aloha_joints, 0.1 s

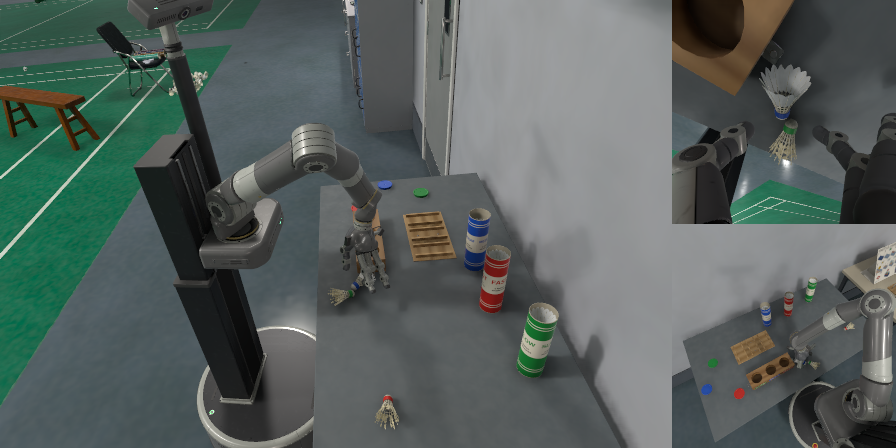R joints 26 51 49 127 134 -61 -46, 406 67 76, -17 -21 -96, 69 -72 4, 79, tips 0 -52 176, 30 123 158, 0 50 178, -30 122 159. Torso joints 776. Base. Camera 580 -1069 1133, -16 79 -59, 99 12 -9
[0.446, 0.893, 0.847, 2.211, 2.330, -1.073, -0.804, 0.52, 0.000, -0.052, 0.176, 0.030, 0.123, 0.158, 0.000, 0.050, 0.178, -0.030, 0.122, 0.159, 0.776, 0.000, 0.000, 0.000]

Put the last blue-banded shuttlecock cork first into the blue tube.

[0.459, 0.901, 0.847, 2.213, 2.320, -1.056, -0.812, 0.52, 0.000, -0.052, 0.176, 0.030, 0.125, 0.157, 0.000, 0.050, 0.178, -0.030, 0.125, 0.157, 0.776, 0.000, 0.000, 0.000]
